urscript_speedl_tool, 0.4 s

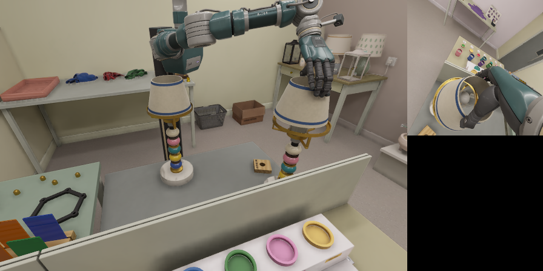R 331 188 594, 0 100 1, 13 1 -99, 96, tips 15 -20 118, 21 104 125, 4 105 125, -12 104 122, -28 101 104. Base. Camera 659, -1 52 86, 100 1 0

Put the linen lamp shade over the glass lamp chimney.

speedl(in_tool([0.000, 0.005, 0.008, 0.00, 0.00, 0.00]), a=5)
rq_move(2)
set_thumb([0.000, 0.000, 0.000])
set_index([0.000, 0.000, 0.000])
set_middle([0.000, 0.000, 0.000])
set_ring([0.000, 0.000, 0.000])
set_little([0.000, 0.000, 0.000])
set_base([0.000, 0.000, 0.000])
